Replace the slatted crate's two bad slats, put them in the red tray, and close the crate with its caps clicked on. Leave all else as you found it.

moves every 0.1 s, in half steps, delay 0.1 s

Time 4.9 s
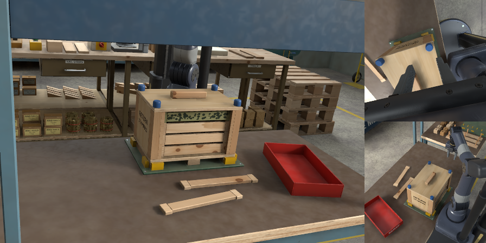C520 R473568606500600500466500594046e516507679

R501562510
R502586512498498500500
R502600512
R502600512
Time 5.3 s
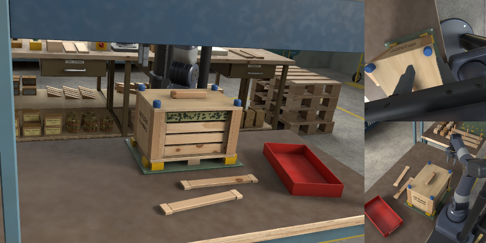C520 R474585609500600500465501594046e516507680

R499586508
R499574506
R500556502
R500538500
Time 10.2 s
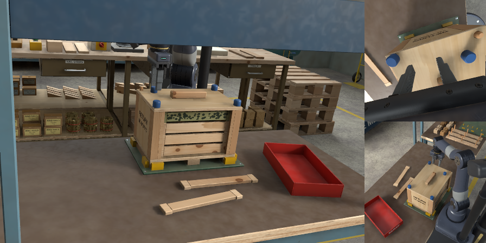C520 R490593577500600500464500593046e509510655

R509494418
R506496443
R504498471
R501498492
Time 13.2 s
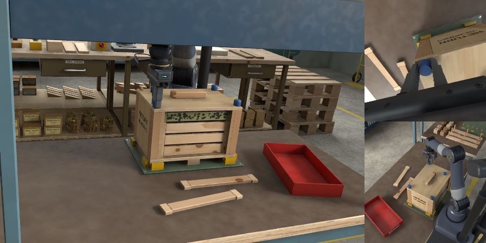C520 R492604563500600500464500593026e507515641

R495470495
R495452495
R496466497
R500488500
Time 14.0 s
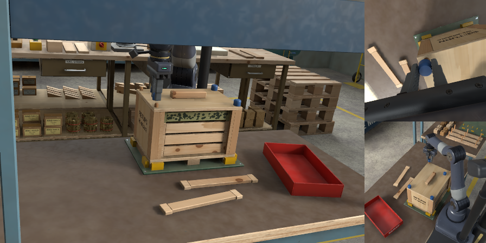C520 R491597563500600500464500593026e507514643

R527498539
R535504550
R530514544
R522526527
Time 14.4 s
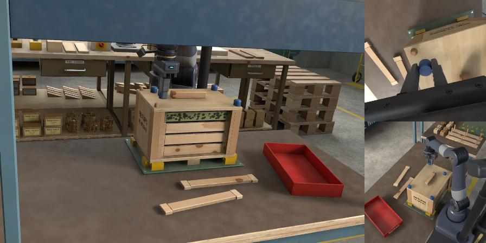C520 R498599572499600500464500593026e510511651

R510528513
R503524504
R500514502
hold
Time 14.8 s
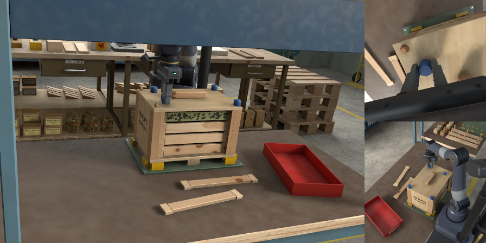C520 R499604573500600500464500593026e510511650

hold
hold
R498498500500500500511
hold
hold
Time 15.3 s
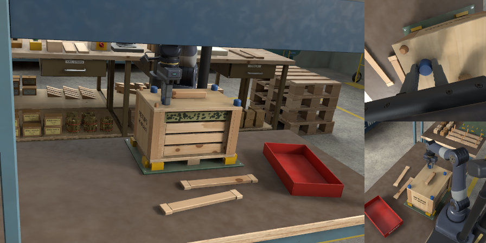C520 R499604573500600500464500593036e510511650

hold
R500492502500500500509
R502478502
R515464504
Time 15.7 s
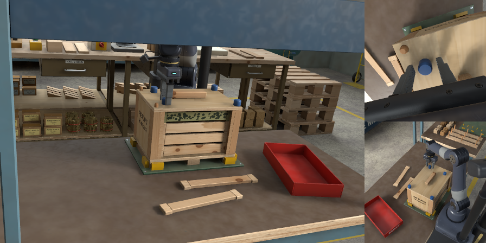C520 R499602573500600500464500593046e511511651

R538456511
R565460517
R586476523
R600490527
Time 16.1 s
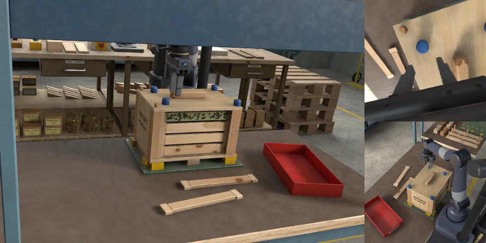C520 R512594577499600500464500593046e514509658

R602496527
R602496527
R603494529
R603494529
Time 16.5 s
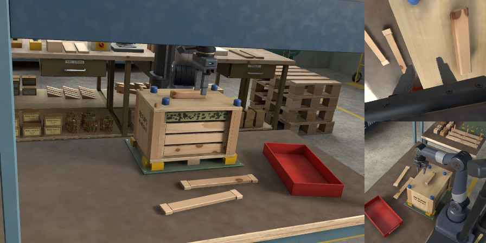C520 R535593583499600500464500593046e518508662

R602496527
R602496525
R596494523
R580496522
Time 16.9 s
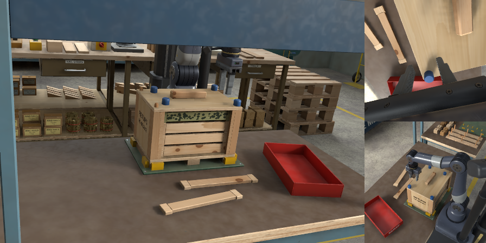C520 R556592589499600500464500593046e522509662

R554498515
R529498508
hold
hold
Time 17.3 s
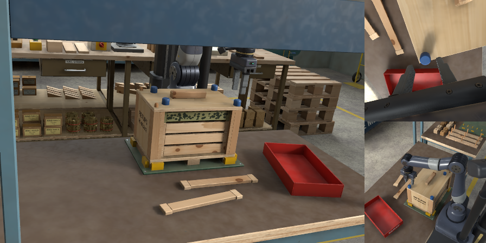C520 R565592591499600500464500593046e524509662

hold
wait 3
R498500498
hold
hold
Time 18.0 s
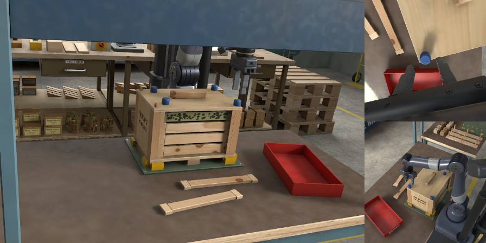C520 R564592591500600500464500593046e524509661

hold
R498510502
R498522502
R500538500
R500548500
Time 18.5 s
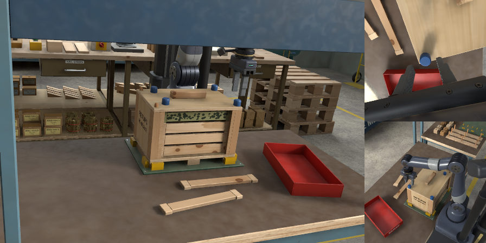C520 R564595591500600500464500593046e525509660

R500542500
R500530500
R498516500
hold
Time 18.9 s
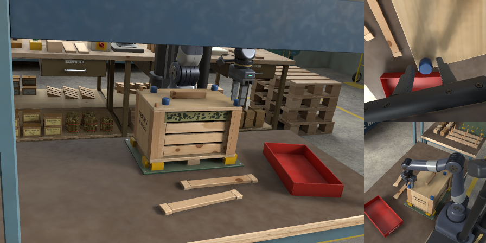C520 R565603591500600500464500593046e526510658

hold
R500498500500502500468
hold
hold
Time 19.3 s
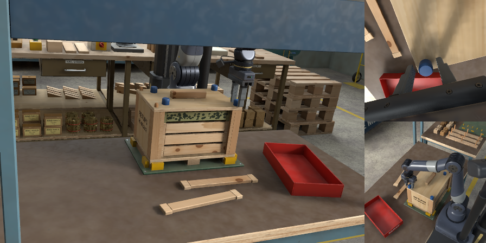C520 R565603591500600500465500594036e526510658

hold
hold
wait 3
R502496500
R506490499
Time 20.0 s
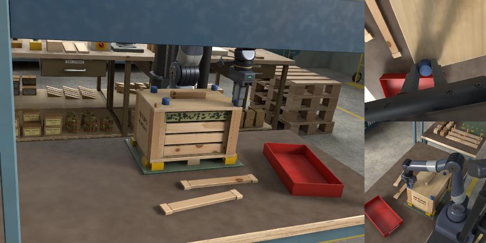C520 R565603591499600500465499594026e526510658

R506470499
R506452499
R504466499
hold
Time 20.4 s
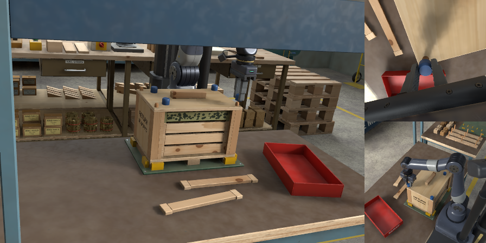C520 R566597591500600500465500594026e525509659

hold
hold
R486498504
R473496506
R453498510
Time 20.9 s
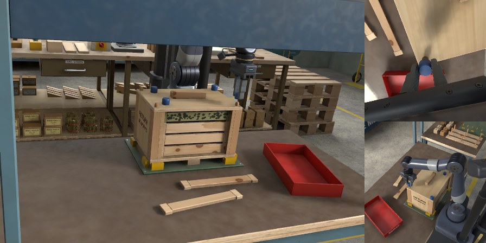C520 R563597591500600500465500594026e524509661

R439504514
R447516513
R465526507
R484528502
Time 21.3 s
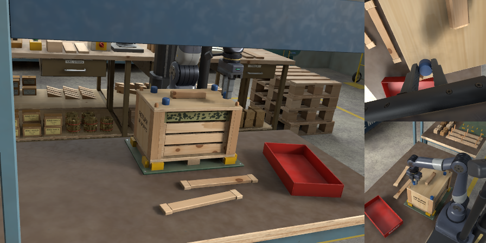C520 R553600593500600500465500594026e521508664

R494524501
R498514502
hold
hold
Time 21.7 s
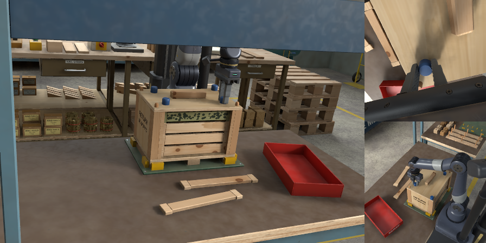C520 R552603594500600500465500594026e521508664

hold
R500500500500500498511
hold
hold
hold
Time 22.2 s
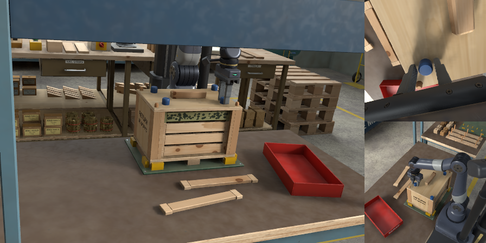C520 R552603593500600500465500594037e521508664

R498492500500500500509
R498478502
R496462517
R493454539
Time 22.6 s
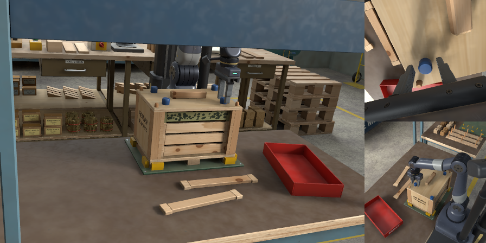C520 R552600594500600500465500594046e520508667

R491460566
R490476590
R488488605
R486492607
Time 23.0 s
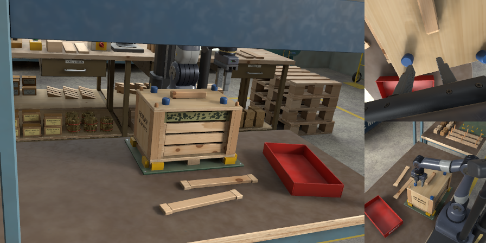C520 R550593610500600500465501594046e512507684

R486494607
R488494603
R489494584
R494496557
